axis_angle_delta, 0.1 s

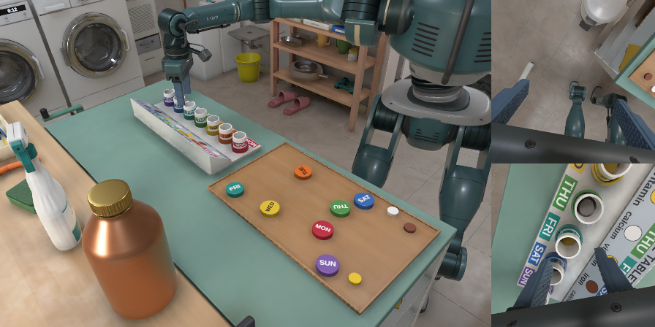R 266 -655 85, -1 -2 -100, 95 31 -1, 56. L 446 243 234, 0 0 -100, 0 -100 0, 110. Base. Camera 1046 -31 596, -69 -38 -62, -45 89 -5

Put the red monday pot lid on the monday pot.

right position: 3.3 6.2 0.1; rotation: 0.43 0.12 0.89 1.1
left position: 0.0 0.0 0.0
base: 0.0 0.0 0.0
